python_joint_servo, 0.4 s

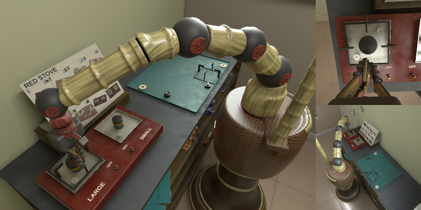R joints -39 49 14 48 0 69 53, 651 501 166, 0 0 -100, -24 -97 0, 3. Torso joints 257. Base. Camera 245 816 816, 24 -70 -67, -95 -31 -2
arm.servo_j([-0.679, 0.861, 0.237, 0.838, -0.001, 1.197, 0.922])
arm.gripper.move(0.003)
torso.move(0.257)
base.move(0.000, 0.000, 0.000)

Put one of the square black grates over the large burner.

arm.servo_j([-0.680, 0.864, 0.247, 0.844, -0.004, 1.176, 0.924])
arm.gripper.move(0.000)
